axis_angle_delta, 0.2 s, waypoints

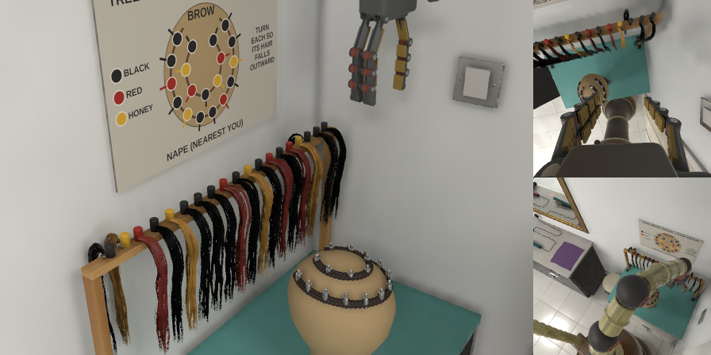R 583 -77 1219, -1 0 -100, 0 -100 0, 88. Base. Camera 15 746 1543, 64 -62 -45, -70 -72 0

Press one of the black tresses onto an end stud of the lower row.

position: 5.2 -1.1 -3.9; rotation: -0.12 -0.93 0.34 0.7; gripper: 4.8
base: 0.0 -0.1 0.0
